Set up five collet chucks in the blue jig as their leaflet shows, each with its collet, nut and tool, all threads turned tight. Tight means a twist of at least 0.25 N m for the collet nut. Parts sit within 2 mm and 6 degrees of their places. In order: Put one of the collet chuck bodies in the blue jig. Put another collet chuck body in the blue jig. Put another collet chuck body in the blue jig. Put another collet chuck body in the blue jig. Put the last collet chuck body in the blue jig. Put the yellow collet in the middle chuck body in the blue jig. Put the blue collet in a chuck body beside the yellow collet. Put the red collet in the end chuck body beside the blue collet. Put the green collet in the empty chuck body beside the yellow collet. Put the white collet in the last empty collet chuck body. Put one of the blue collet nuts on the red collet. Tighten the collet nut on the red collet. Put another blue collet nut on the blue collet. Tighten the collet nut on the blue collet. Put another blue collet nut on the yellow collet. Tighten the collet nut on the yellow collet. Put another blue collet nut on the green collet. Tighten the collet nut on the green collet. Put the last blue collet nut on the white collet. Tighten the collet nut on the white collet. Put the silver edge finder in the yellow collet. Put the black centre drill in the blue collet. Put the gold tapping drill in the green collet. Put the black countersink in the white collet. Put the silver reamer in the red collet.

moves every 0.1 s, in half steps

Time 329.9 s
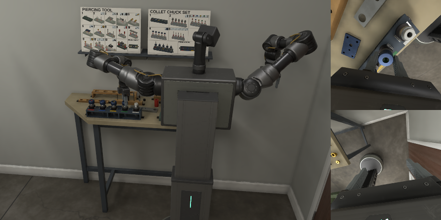C527 R663689695500600500600500490110e680602638 L434734719500600500527500404040e403639673

L499504498500630500500
L499504498500622500510
L499504498500582500507
L499504498500530500500
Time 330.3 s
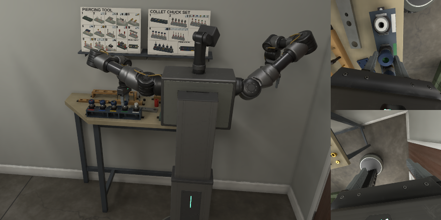C527 R663689695500600500600500490110e680602638 L434734718500600500453500412050e403639673

L500502500502462499500
L500500500502410499500
L499500498500380500500
L499498498500372500500e501506502
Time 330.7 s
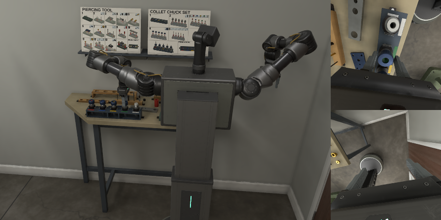C527 R662689695500600500600500490110e680602638 L434734718500600500496500400047e402641672

L500500500500372500500
L500500500500372500500
L500500500500372500500
L500498500500374500500e500504500
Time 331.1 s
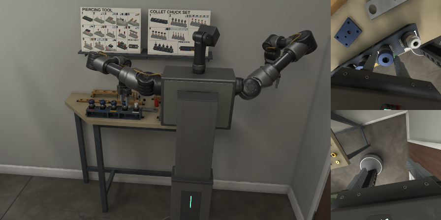C527 R663689695500600500600500490110e680602638 L434734718500600500574500432047e402642672

L500500500500374500500
L500500500500372500500
L500500500500374500500
L500500500500374500500e496506498
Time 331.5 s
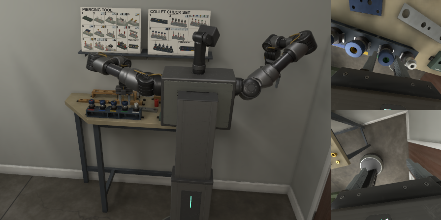C527 R663689695500600500600500490110e680602638 L434734718500600500599500511047e402644672

L500500500500372500500
L500500500500372500500
L500500500500372500500e500504500
L500500500500372500500
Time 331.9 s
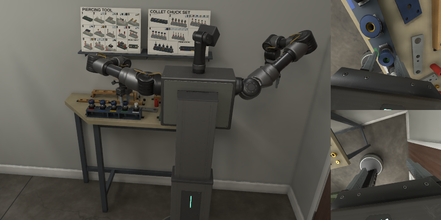C527 R662689695500600500600500490110e680602638 L434734718500600500557500582047e401645672

L500500500500372500500e500498500
L499500498500372500500e499494498
L500500500500374500500
L502500499500374500500
